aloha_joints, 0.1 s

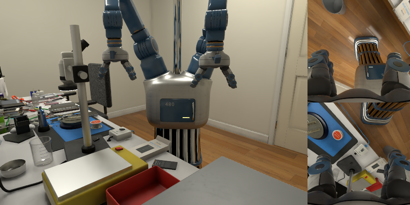R joints 13 10 6 125 -30 47 -76, 364 -260 998, 0 0 -100, 0 100 0, 115, tips 0 -72 116, 15 70 117, -15 70 117. L joints -33 30 -28 114 -9 42 105, 429 127 974, 0 0 -100, 0 -100 0, 115, tips 0 72 116, 15 -71 117, -15 -71 117. Torso joints 175. Camera 1192 -20 1096, -96 -10 -25, -10 100 -2
[-0.582, 0.528, -0.495, 1.987, -0.157, 0.737, 1.829, 1.00, 0.000, 0.072, 0.116, 0.015, -0.071, 0.117, -0.015, -0.071, 0.117, 0.233, 0.176, 0.113, 2.180, -0.516, 0.812, -1.329, 1.00, 0.000, -0.072, 0.116, 0.015, 0.070, 0.117, -0.015, 0.070, 0.117, 0.175]

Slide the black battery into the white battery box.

[-0.581, 0.529, -0.495, 1.985, -0.156, 0.737, 1.828, 1.00, 0.000, 0.072, 0.116, 0.015, -0.071, 0.117, -0.015, -0.071, 0.117, 0.233, 0.178, 0.113, 2.179, -0.517, 0.812, -1.328, 1.00, 0.000, -0.069, 0.117, 0.015, 0.069, 0.118, -0.015, 0.069, 0.118, 0.175]
